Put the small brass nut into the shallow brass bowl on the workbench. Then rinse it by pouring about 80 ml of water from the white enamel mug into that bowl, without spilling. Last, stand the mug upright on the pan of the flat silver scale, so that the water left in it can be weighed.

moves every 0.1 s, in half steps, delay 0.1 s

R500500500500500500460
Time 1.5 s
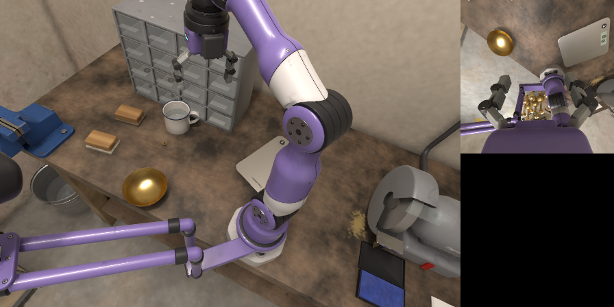C554 R499574349500600500594500533082

R495506503500500500460
R488518508500498500460
R482530513501496502500
R476542518503494501460
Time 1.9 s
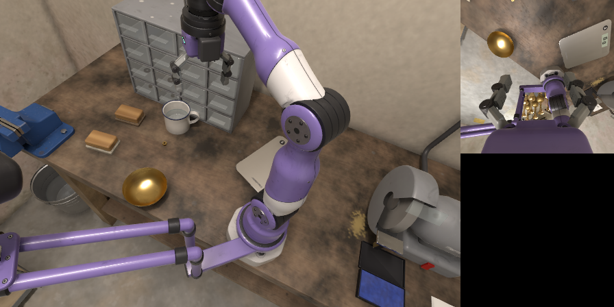C554 R497577350500600500594500534074

R468556522504492503463
R461570521502490504500
R458582520504490503500
R459590517504490505500
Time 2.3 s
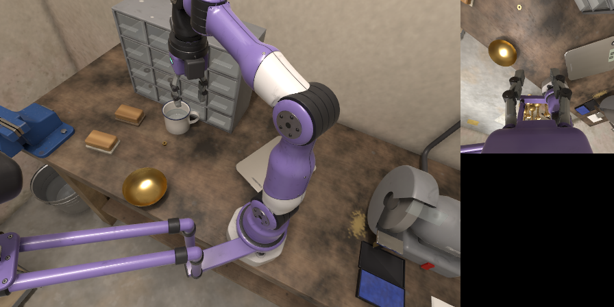C554 R490591355498600502592501540041

R460594510504488505500
R465598506504488505500
R470598503506488504500
R475592503505488502500
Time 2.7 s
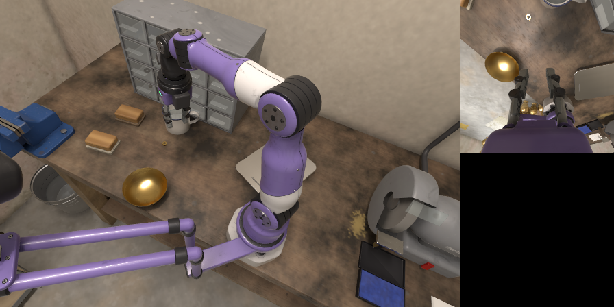C554 R481613357496600505588501548029

R476586509505490502500
R476578518505492502500
R474568528504494503500
R469560537503496501500
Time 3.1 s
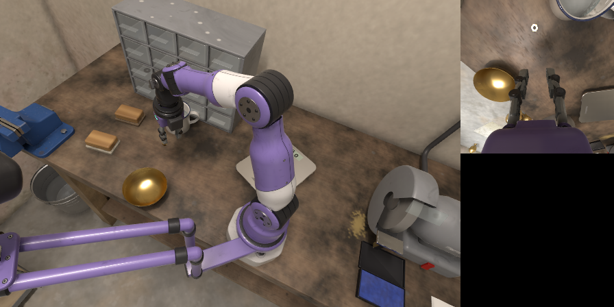C554 R476631360495600508584500554029

R469550541
R472538540
R479528534
R484520527
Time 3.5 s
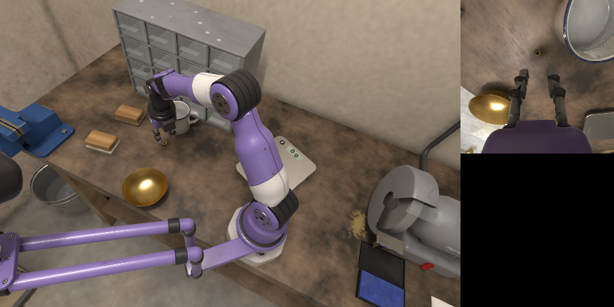C554 R470642368495600508583500555029

R490512516
R496504506
hold
hold
R498502501
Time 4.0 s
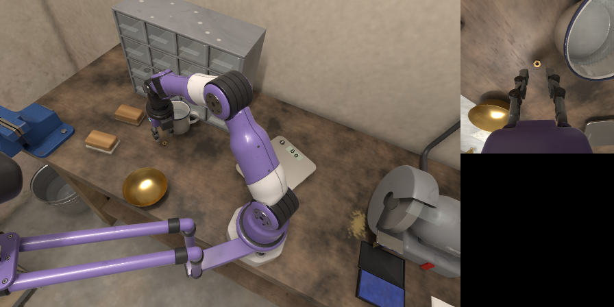C554 R468644371495600508583500555029

R498508501
R499516503
R499522503
R499526503
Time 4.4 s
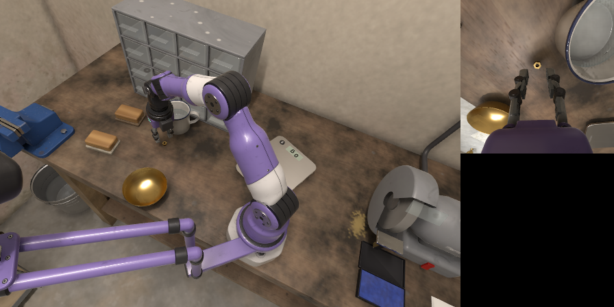C554 R468646372495599509583500555029

R498528501
R498524501
R498516501
R500510500
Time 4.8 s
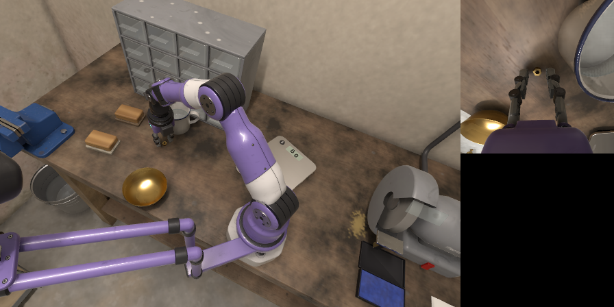C554 R467652372495599509583500555029

R500504500
hold
R500500500500498500471
hold
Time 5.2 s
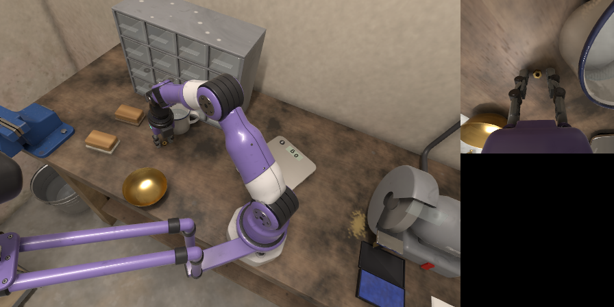C554 R467653372495599509583500555029

hold
hold
hold
hold
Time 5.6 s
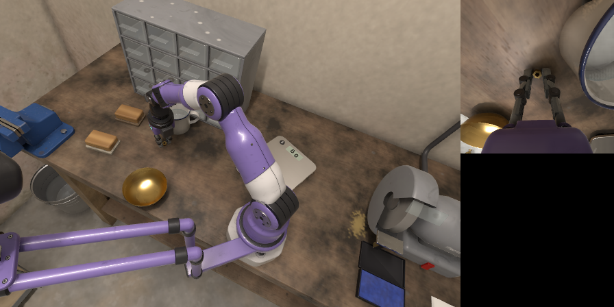C554 R467653372495599508583500556012

hold
hold
R498492496
R497480488500498500500
R495468471500490500500
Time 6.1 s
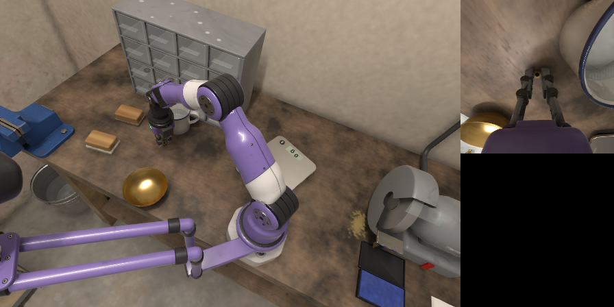C554 R467653372495599508583500556012

R493460452500484500500
R490458432500478500500
R488460415498474501500
R487472404497472499500
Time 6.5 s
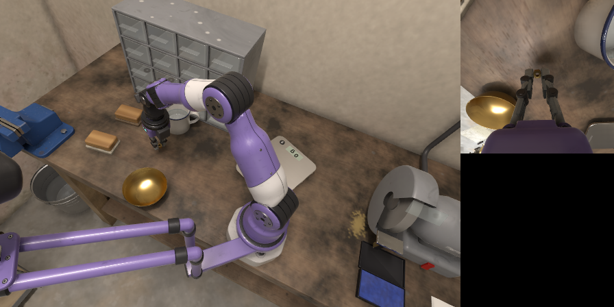C554 R465644362493599509576499565012

R488486400497470499500
R489496403497472499500
R491502411497476499500
R494504432498482501500
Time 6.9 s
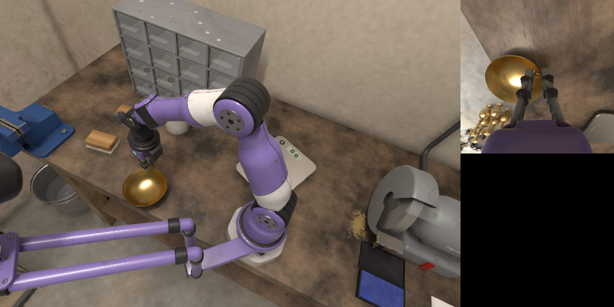C554 R463640340492599507560499580012

R495502453498488501500
R497502475497492499500
hold
R500500500500500500500
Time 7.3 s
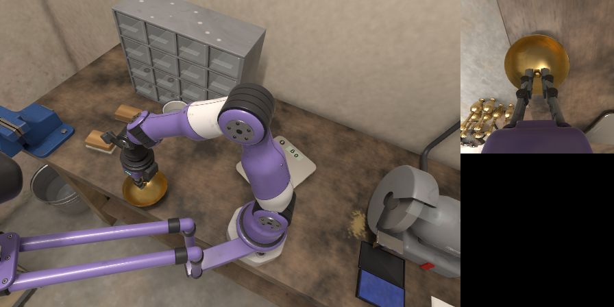C554 R462640329491599506552500585012

hold
R500502500
R500510500
R500520500
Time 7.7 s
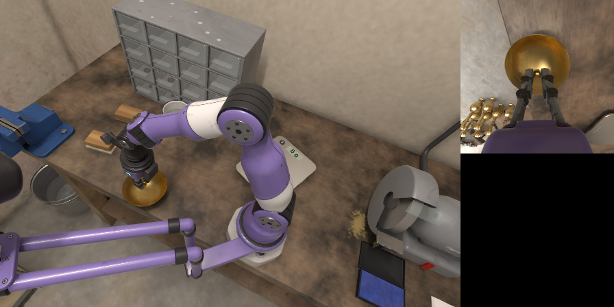C554 R462641329491599505551500586012

R500530500
R500536500
R500534500
R500530500
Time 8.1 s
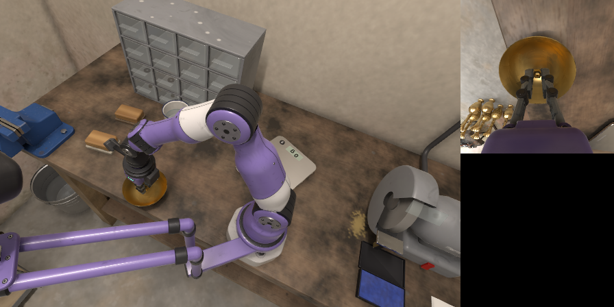C554 R462647329491599505551500586012

R500520500
R500510500
R500504500
hold
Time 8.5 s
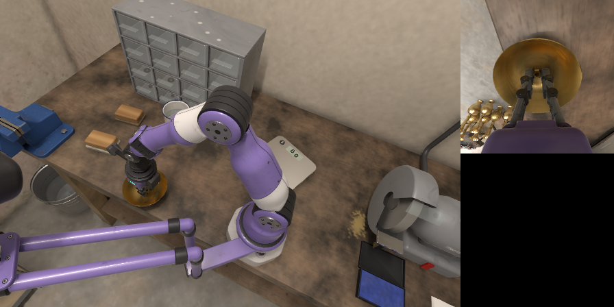C554 R462652329491599505551500586012

hold
R500500500500500500514
R500500500500500500510
hold
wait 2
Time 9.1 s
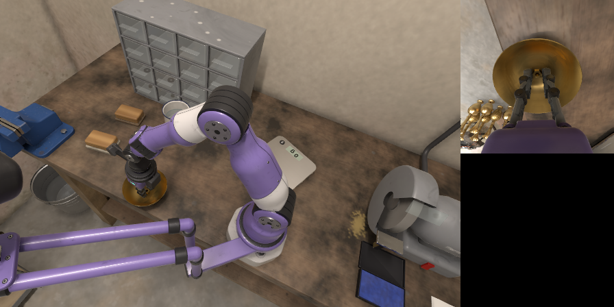C554 R462652329491599505551500586024

hold
hold
hold
R500488500
R500476504500500500507
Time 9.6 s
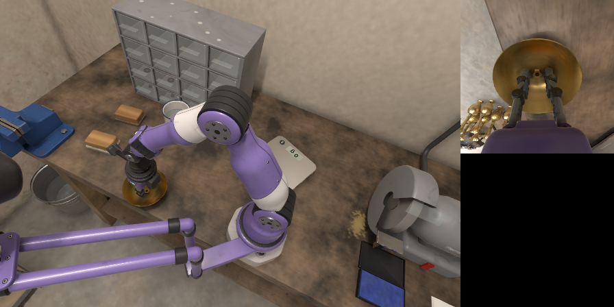C554 R462652329491599505551500586022

R502466514500502500500
R502458528500504500500
R505454547500504500500
R509456565500504500500
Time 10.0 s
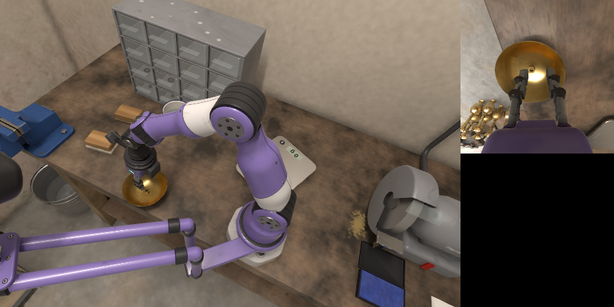C554 R462643334491599505553500585029

R510462577500504500500
R513468587502504499500
R515476592502504499500
R513482593500504500500
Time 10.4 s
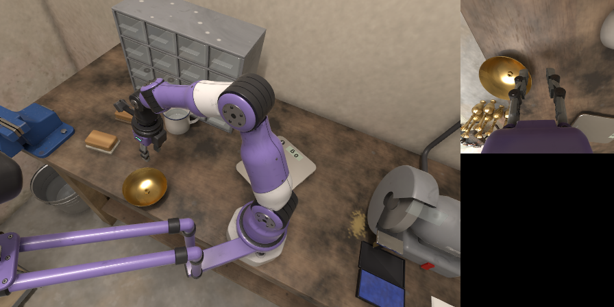C554 R465635352491599506556500583029

R514486595500504500500
R514490595502504499500
R515492586502504499500
R513494574502504499500
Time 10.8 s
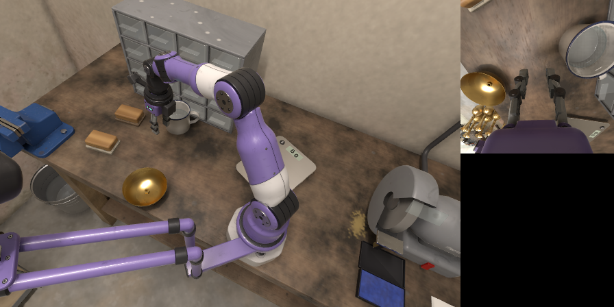C554 R468631372491600505558501582029

R510496557
R507498539503502501500
R503498521
hold
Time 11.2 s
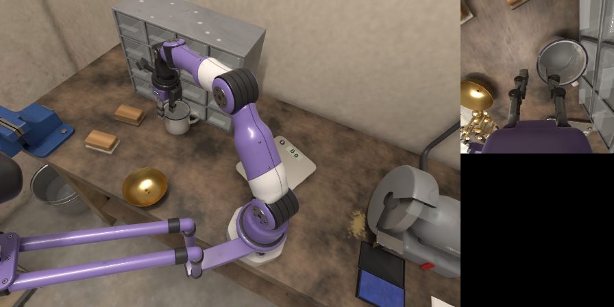C554 R470630383491599506559501580029

hold
hold
R500508500
R498518501
R498526501
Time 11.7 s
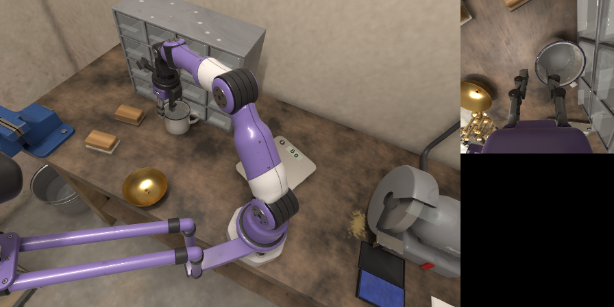C554 R470631384491599506559500580029

R498530501
R498530501
R498526501
R498518501
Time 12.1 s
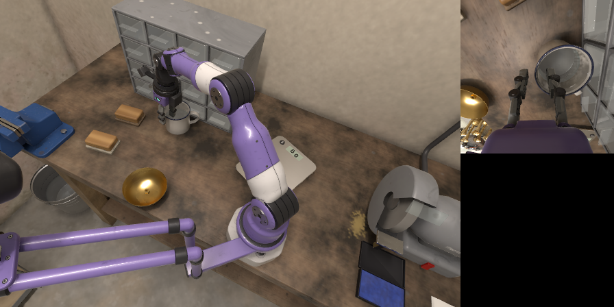C554 R470637384491599506559500580029

R500512500
hold
hold
hold
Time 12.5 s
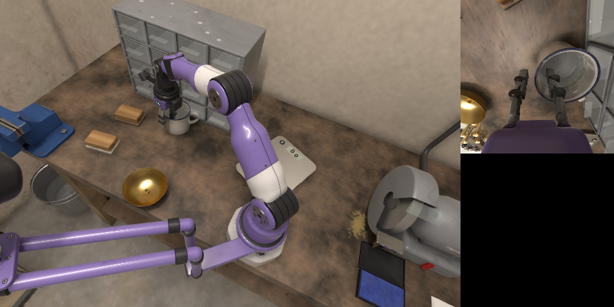C554 R470640384491599506559500580029

R500500500500500500471
hold
hold
hold
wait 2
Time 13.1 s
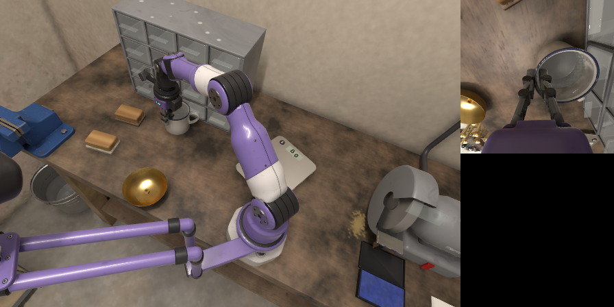C554 R470640384491599506559500580005

hold
hold
R499496498
R497490495500502500500
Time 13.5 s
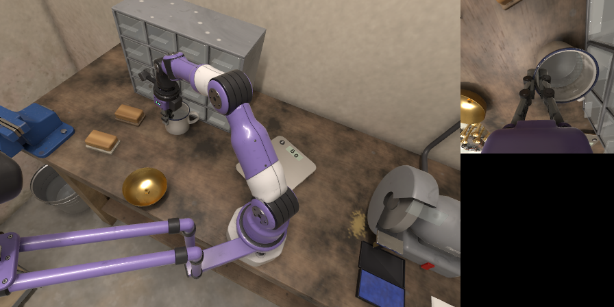C554 R470640384491599506559500580005

R491484486498504501500
R487480477499506503500
R482476467498510505500
R478472458496512506500
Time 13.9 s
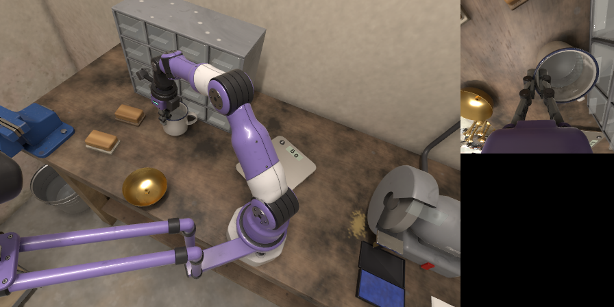C554 R468638381490599505562502579005

R471470445495514507500
R469470435495516507500
R467470431493516508500
R466474430492518511500
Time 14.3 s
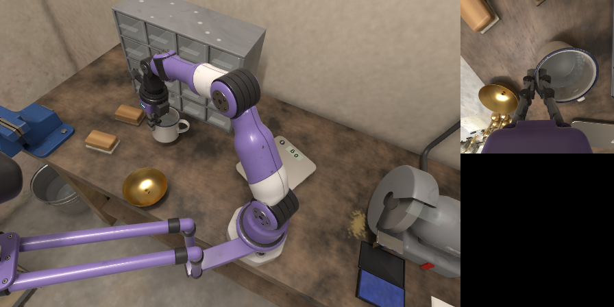C554 R462631369485599503570508571005

R465476426494518510500
R465478426493518508500
R465482426491518509500
R465484426492518511500
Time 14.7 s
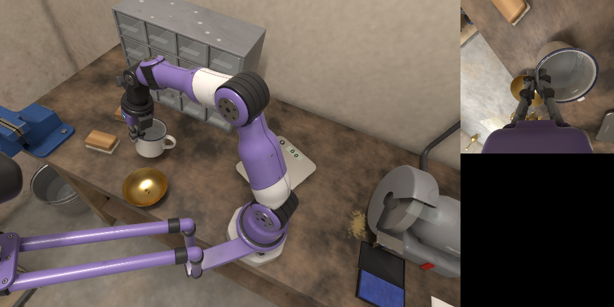C554 R454626353478598501578517560005

R464484424494518510500
R464486424493518508500
R466486430493516508500
R469486435494516510500
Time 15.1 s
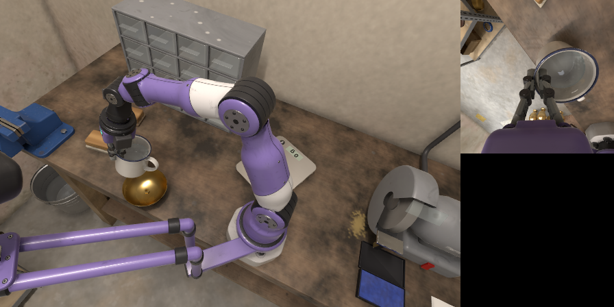C554 R446623336471596499584526547005

R475488443493514508500
R480492454494510505500
R484494468497508504500
R489494477497506504500
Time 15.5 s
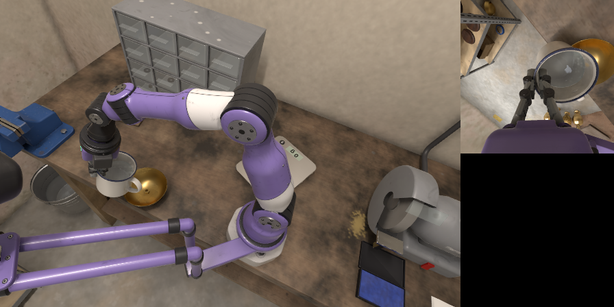C554 R440621324466594497587533536005

R494494487
hold
hold
hold
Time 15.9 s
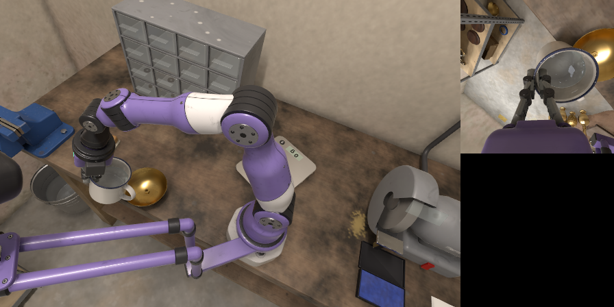C554 R439621320464593497588535534005

hold
hold
hold
hold
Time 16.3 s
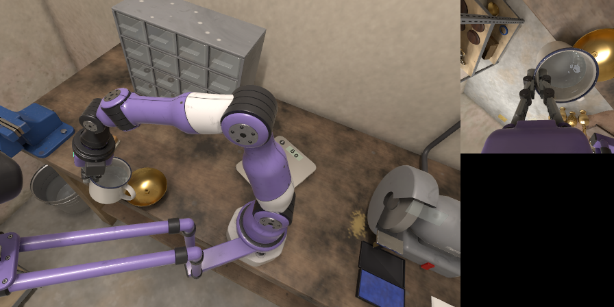C554 R439621320464593497588535534005

hold
hold
hold
hold
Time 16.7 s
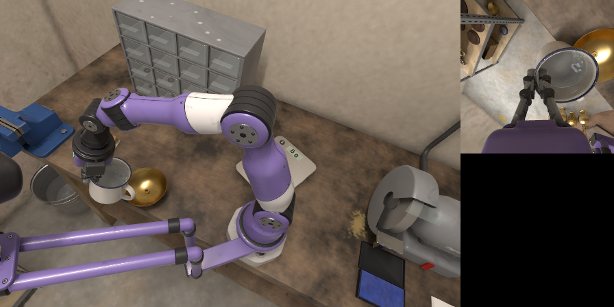C554 R439621320464593497588535534005

R504498500499500503500
R508498503497500508500
R513498505495500513500
R519500507494500516500
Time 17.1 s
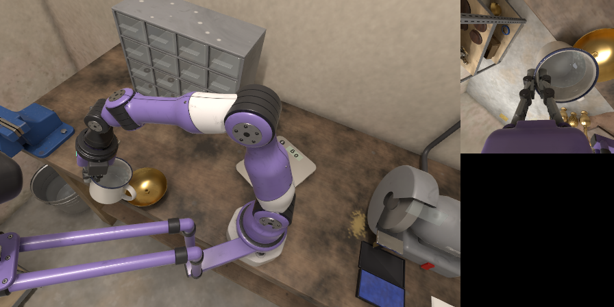C554 R440620321461592496586538533005

R520500508493500519500
R521498508492500521500
R520498506492500520500
R519498507492500520500
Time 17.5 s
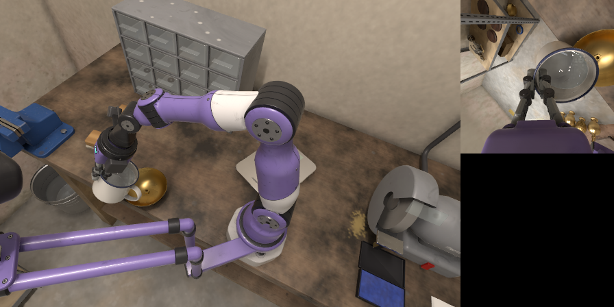C554 R444621322447584491579553531005

R516498506493500517500
R516498506493500514500
R512498506495500513500
R509498505496500511500
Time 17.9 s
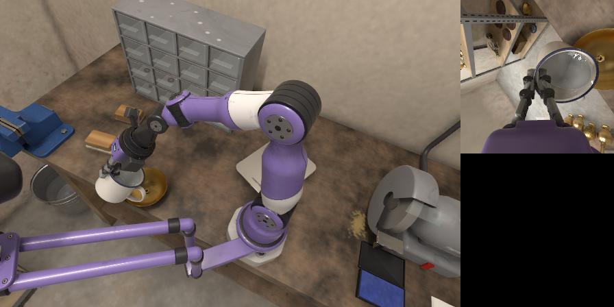C554 R448621323436575487571565527005

R508498503495500509500
R508498503496500511500
R508498503496500511500
R510498502496500511500
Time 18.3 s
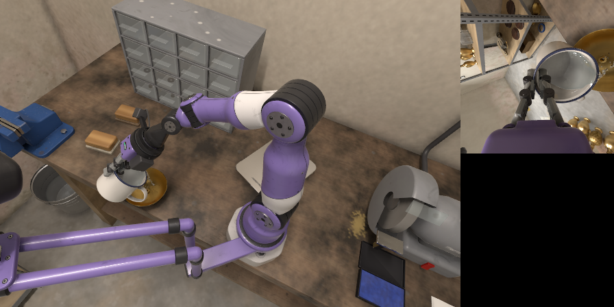C554 R449620324429569484565572525005

R510500502496500511500
R509500505496500511500
R509500505495500509500
R508498503495500509500
